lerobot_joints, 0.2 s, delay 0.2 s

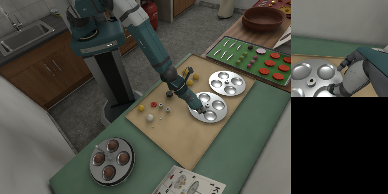R joints -38 62 84 -11 41, 589 463 69, -5 47 -88, 99 11 0, 24, tips 15 19 124, 15 74 125, 6 44 74. Torso joints 731. Camera 931 201 705, -61 3 -79, 23 96 -14
{"j1.pos": -38.4, "j2.pos": 62.2, "j3.pos": 83.8, "j4.pos": -11.2, "j5.pos": 41.5, "grip.pos": 25, "thumb_x.pos": 15.1, "thumb_y.pos": 19.4, "thumb_z.pos": 124.3, "index_x.pos": 15.3, "index_y.pos": 73.8, "index_z.pos": 125.2, "middle_x.pos": 6.3, "middle_y.pos": 43.6, "middle_z.pos": 73.9, "t1.pos": 731.1}

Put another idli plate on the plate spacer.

{"j1.pos": -42.0, "j2.pos": 64.3, "j3.pos": 80.0, "j4.pos": -9.3, "j5.pos": 41.6, "grip.pos": 26, "thumb_x.pos": 15.3, "thumb_y.pos": 18.6, "thumb_z.pos": 124.3, "index_x.pos": 15.3, "index_y.pos": 73.6, "index_z.pos": 125.2, "middle_x.pos": 6.0, "middle_y.pos": 43.2, "middle_z.pos": 74.2, "t1.pos": 731.1}
